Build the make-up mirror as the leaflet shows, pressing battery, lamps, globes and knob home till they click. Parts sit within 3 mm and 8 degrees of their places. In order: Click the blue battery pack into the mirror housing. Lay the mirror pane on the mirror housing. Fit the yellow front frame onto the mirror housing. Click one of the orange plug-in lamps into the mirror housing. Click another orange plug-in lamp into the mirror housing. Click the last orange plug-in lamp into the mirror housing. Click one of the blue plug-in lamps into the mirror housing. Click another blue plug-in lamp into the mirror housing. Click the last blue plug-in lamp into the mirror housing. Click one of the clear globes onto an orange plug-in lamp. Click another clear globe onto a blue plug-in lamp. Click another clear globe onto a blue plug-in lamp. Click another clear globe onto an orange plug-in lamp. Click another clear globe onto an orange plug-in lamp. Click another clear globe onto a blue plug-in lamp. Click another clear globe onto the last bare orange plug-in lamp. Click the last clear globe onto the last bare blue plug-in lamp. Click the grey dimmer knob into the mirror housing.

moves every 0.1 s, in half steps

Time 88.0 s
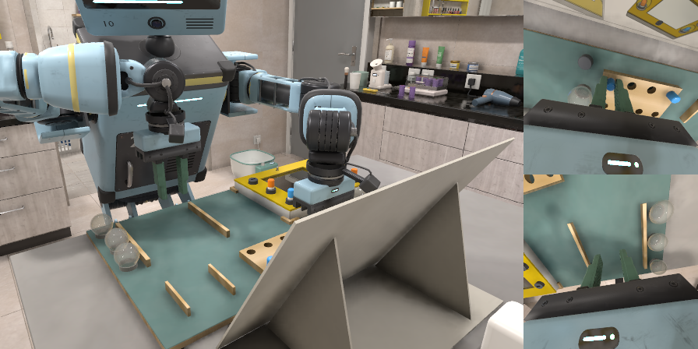C521 R457574422500600500420500440032e382516401 L528594409499600500420499440015e535542485

L501464502
L503442512
L507432527
L514442557
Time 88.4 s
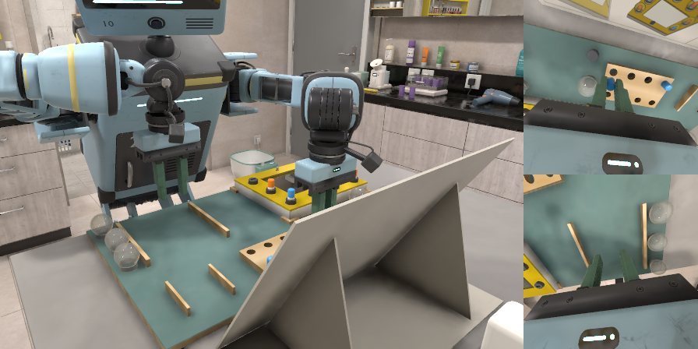C521 R457574422500600500420500440032e382516401 L529583411499600499420499440015e538537487

L520460582
L526474597e571490584
L526480602
L524486602
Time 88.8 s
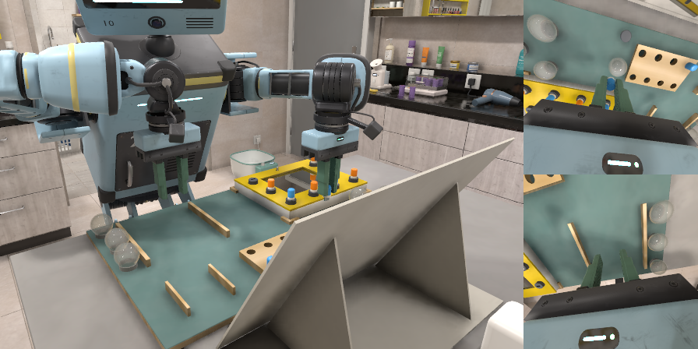C521 R457574422501600500420500440032e382516401 L533576431500600499420499441015e553534504

L523490601
L523490601
L524492602
L526496602e530500596
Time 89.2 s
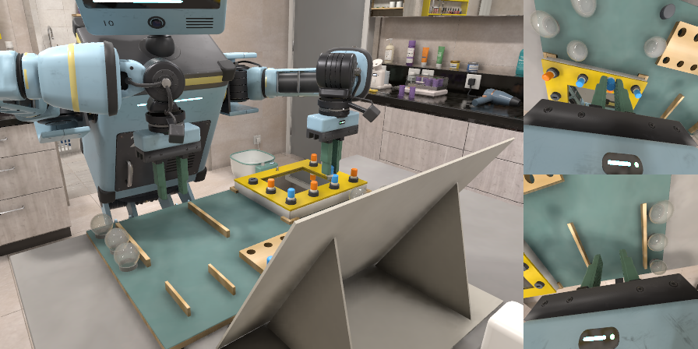C521 R457574422501600500420500440032e382516401 L539574452500600499420499441015e562536524

L527498604e523498601
L525500604e517504601
L524502602e510506606
L525512598e504510600
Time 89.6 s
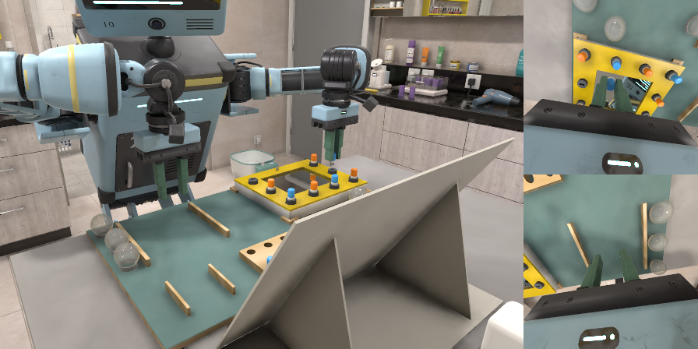C521 R457575422500600500420500440032e382516401 L544574475500600499420499441015e566536546

L523512590e497506598
L517520573e493506578
L511522549e492504555
L506528526
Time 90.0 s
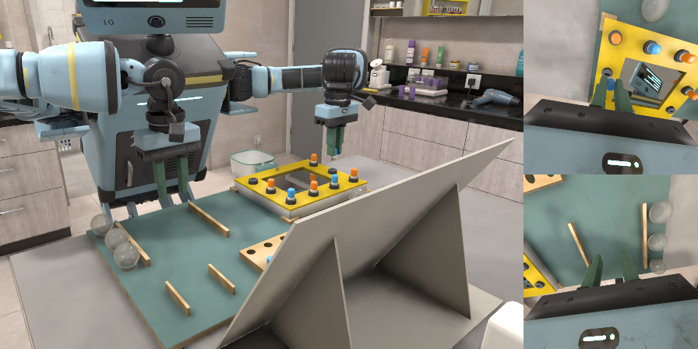C521 R457574422501600500420500440032e382516401 L548578490500600499420499441015e565537564

L504528509
L501518502
L500510500
hold
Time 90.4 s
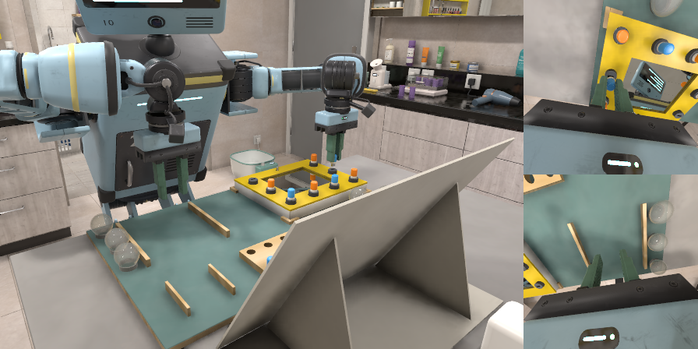C521 R457574422500600500420500440032e382516401 L548582491500600500420499441015e565539566

hold
hold
L500506500
L500512500
L500518500
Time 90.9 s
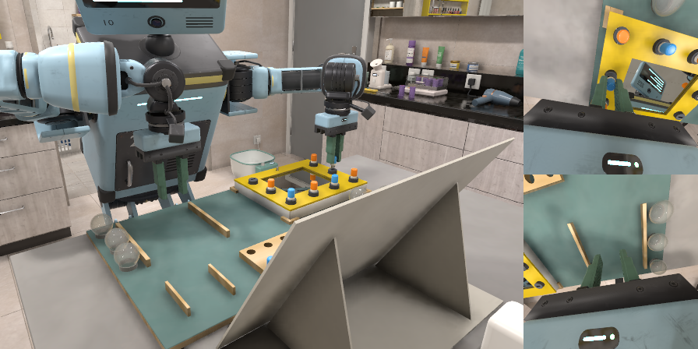C521 R457574422500600500420500440032e382516401 L548583491500600500420500441015e565539566

L499518498
L500518500
L500514500
L500510500
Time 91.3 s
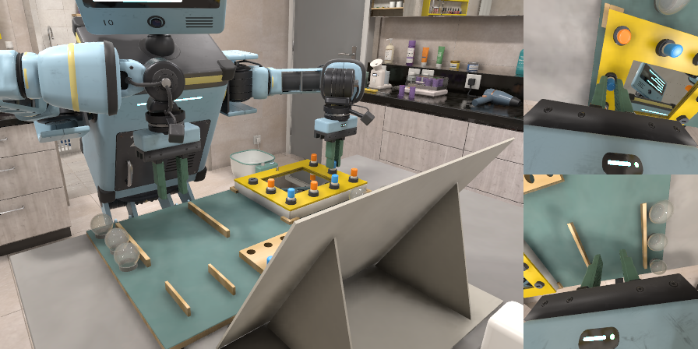C521 R457574422501600500420500440032e382516401 L548586491500600500420499441015e565540566

hold
hold
L502504499500500500517
L502502499
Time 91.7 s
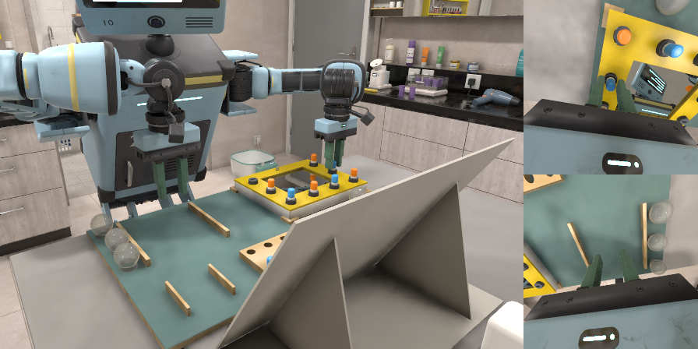C521 R457574422500600500420500440032e382516401 L548587491500600500420500441030e565540566

L502498499
hold
hold
L500500500
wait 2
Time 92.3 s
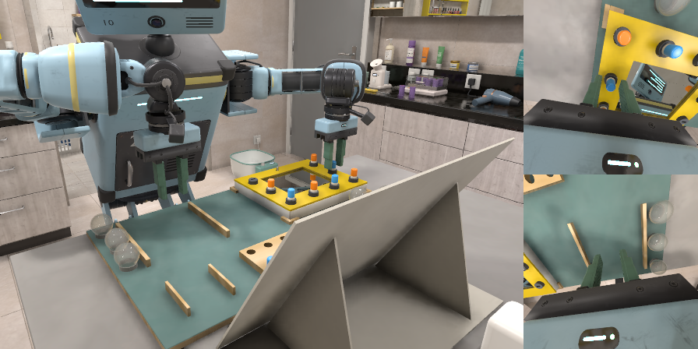C521 R457574422500600500420500440032e382516401 L548586491500600500420500441032e565540566

R511500491 L500484500500500500525
R527502482 L505466496
R548506470 L518450480500496500500
R565508458 L534446462500492500500
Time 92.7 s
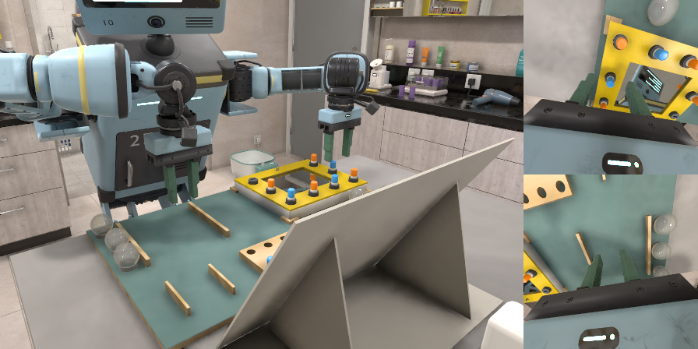C521 R464575417500600500420500440032e387517401 L551578489500600499421499439057e565539564

R577510450 L552458442500488500500
R581512445 L564476429500484500500e506490435
R581512445e574512518 L568490423500482500500e502486426
R582514447e576512523 L570498422500484500500
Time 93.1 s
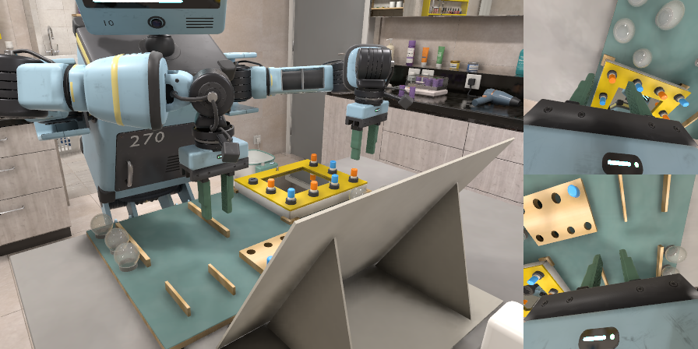C521 R481577405500600500420500440032e402520403 L564573473499600500428499430057e566536550

R582516447 L571502424499484498500
R580520448 L568506427499484498500
R571522452 L557506438499486498500
R564526457 L544506450499488498500
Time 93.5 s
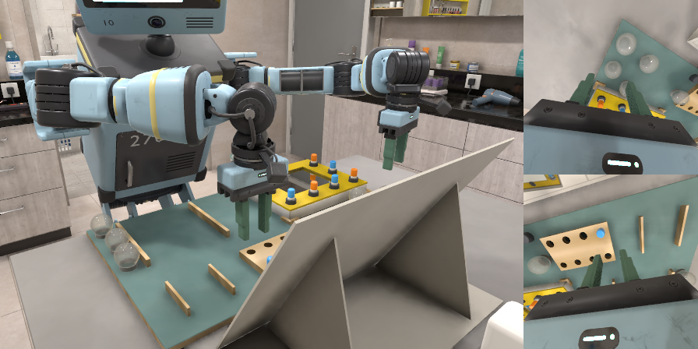C521 R498581394500600501420501440032e420526411 L578574459499600500437499423057e565536534

R550534469 L534506460499490498500
R528544484 L528506469499494498500
R511548491 L521504478499496498500
R502540495 L512502487
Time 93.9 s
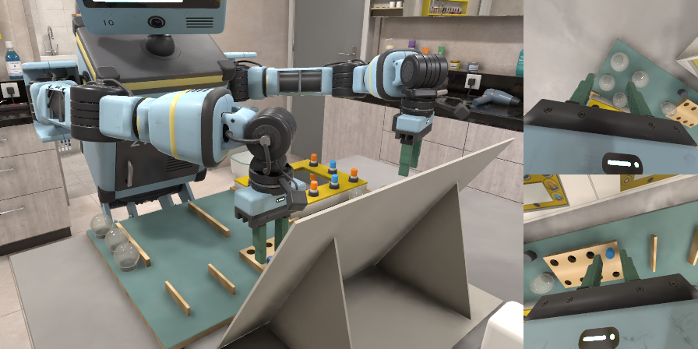C521 R503590391501600500420501440032e430533416 L583575453499600500440499420057e562535526

R500528500
R500514500 L502500499
R500506500
hold
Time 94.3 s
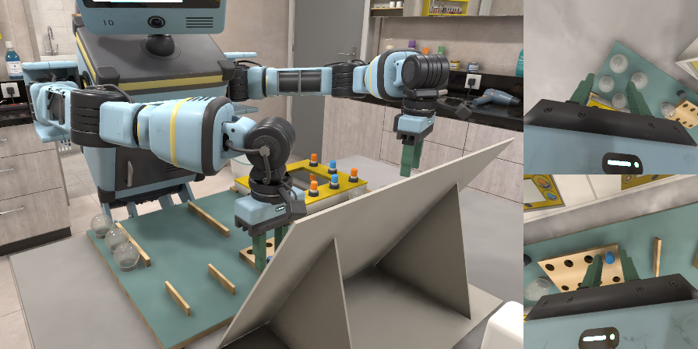C521 R503593391501600500420501440032e430535416 L583575453499600500440499420057e562535525

hold
hold
R500500500500500500475
hold
hold
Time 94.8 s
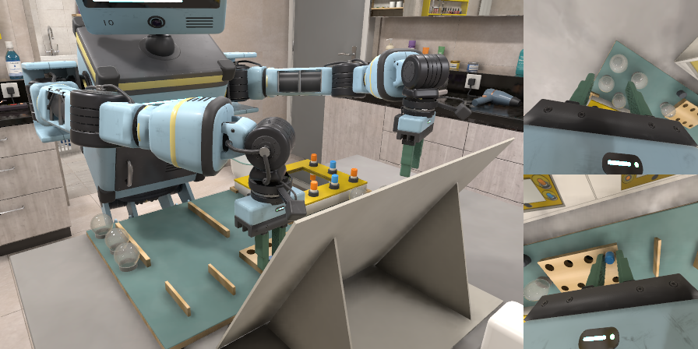C521 R503593391501600500420501440015e430536416 L583575453499600500440499420057e562535525

R500500500
hold
hold
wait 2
R500484500
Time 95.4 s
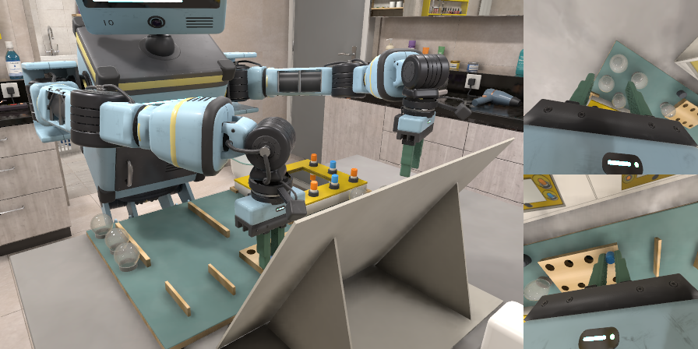C521 R503593391501600500420501440015e430536416 L583575453499600500440499420057e562535525

R499464503e498474501
R498442512e493462499
R498432527e486456497
R495442556
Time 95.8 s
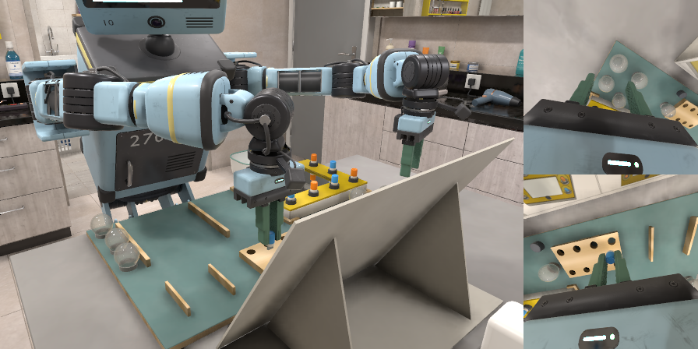C521 R503581395501600499420501440015e428528416 L583575453499600500440499420057e562535525

R493458583500500500500
R490474597
R489480601e483472496
R490484603e493470503
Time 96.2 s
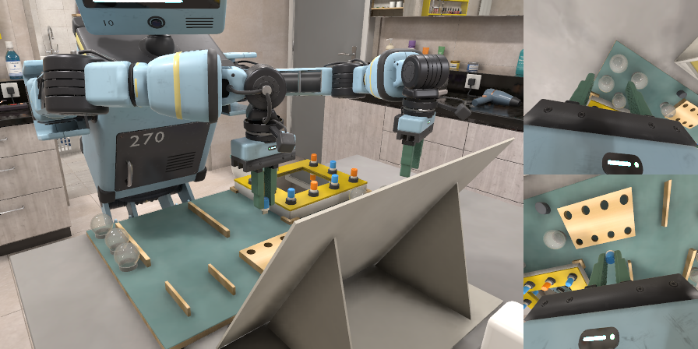C521 R500575416501600499420500440015e423521413 L583575453499600500440499420057e562535525

R491488605
R490490603
R490492603
R490494603
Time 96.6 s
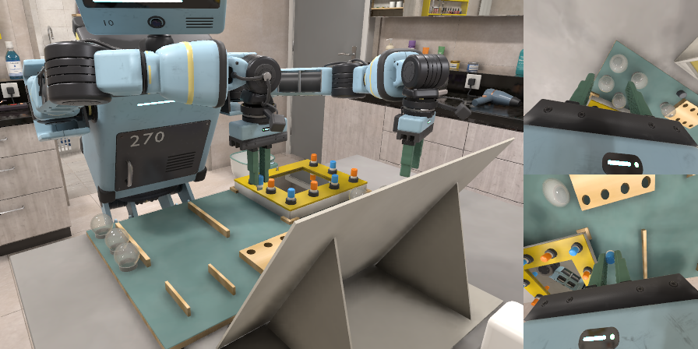C521 R498573438501600499420500440015e424517415 L583575453499600500440499420057e562535525

R490498603e519484520
R490500603e523482525
R490502603e527482530
R490508599
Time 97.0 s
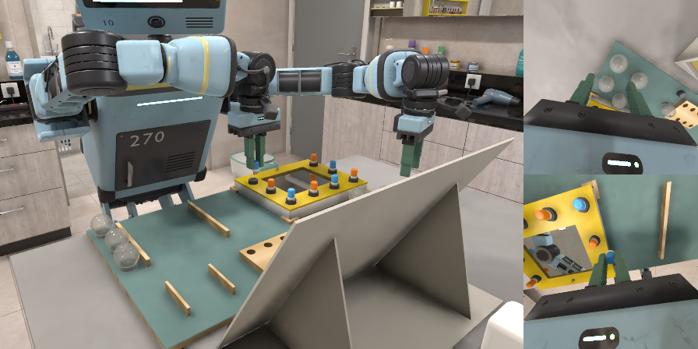C521 R496574461500600499420500440015e429514421 L583575453499600500440499420057e562535525

R491512590
R494518571
R496522549
R497528525
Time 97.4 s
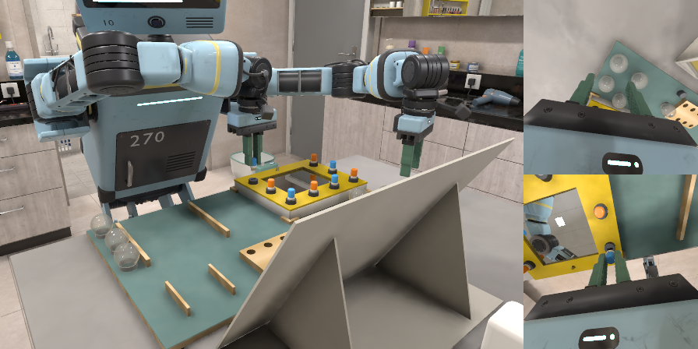C521 R495578474500600499420500440015e435514426 L583575453499600500440499420057e562535525

R497528510
R499520503
hold
R499502498
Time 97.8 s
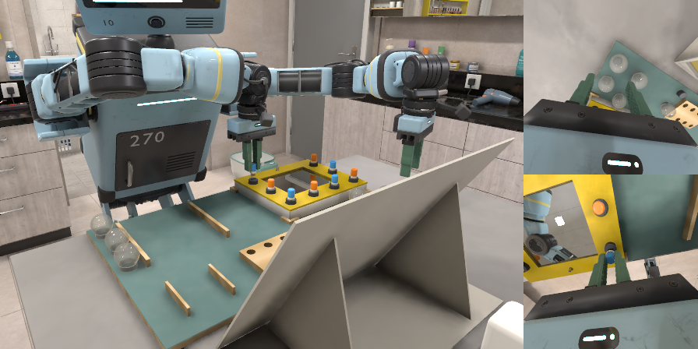C521 R494582475500600500420500440015e436516426 L583575453499600500440499420057e562535525

hold
hold
hold
R503508501
R503518503498500501500
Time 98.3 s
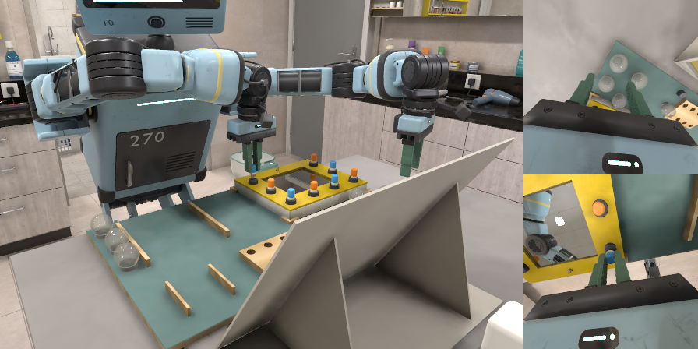C521 R495583475500600499420500440015e436516426 L583575453499600500440499420057e562535525

R502522504e507504506
R501520502e503502503
R501514502500500500500
hold
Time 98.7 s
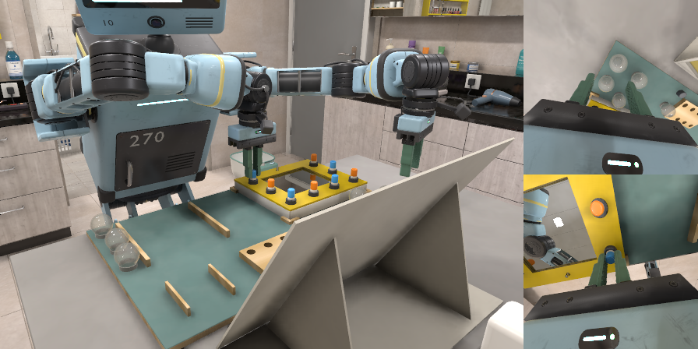C521 R495586475500600499420499440015e437517427 L583575453499600500440499420057e562535525

hold
R501502502500500500517
R500500500
hold
